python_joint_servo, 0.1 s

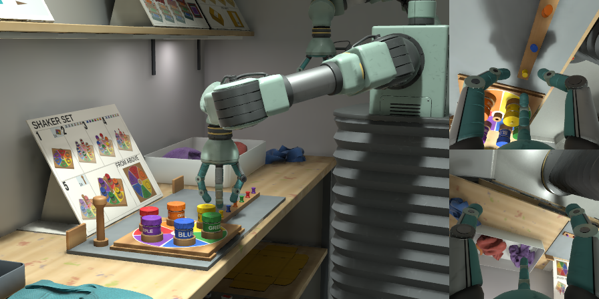R joints -27 133 28 114 -81 84 105, 408 -325 306, 0 0 -100, 0 100 0, 142, tips 0 -82 147, 71 41 147, -71 41 147. L joints 68 59 -80 118 -137 105 -97, 415 293 67, 0 -1 -100, -54 -84 1, 54, tips 0 35 146, 30 -18 147, -30 -18 146. Torso joints 396. Base. Camera -368 1642 447, 49 -86 -16, -87 -50 0
right.servo_j([-0.466, 2.317, 0.496, 1.996, -1.415, 1.466, 1.834])
right.gripper.move(0.142)
right.move_thumb(0.000, -0.082, 0.147)
right.move_index(0.071, 0.041, 0.147)
right.move_middle(-0.071, 0.041, 0.147)
left.servo_j([1.190, 1.033, -1.399, 2.056, -2.387, 1.826, -1.701])
left.gripper.move(0.054)
left.move_thumb(0.000, 0.035, 0.146)
left.move_index(0.030, -0.018, 0.147)
left.move_middle(-0.030, -0.018, 0.146)
torso.move(0.396)
base.move(0.000, 0.000, 0.000)

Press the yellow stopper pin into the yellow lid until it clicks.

left.servo_j([1.174, 1.027, -1.403, 2.049, -2.396, 1.810, -1.693])
left.gripper.move(0.045)
left.move_thumb(0.000, 0.028, 0.146)
left.move_index(0.027, -0.015, 0.147)
left.move_middle(-0.024, -0.014, 0.146)
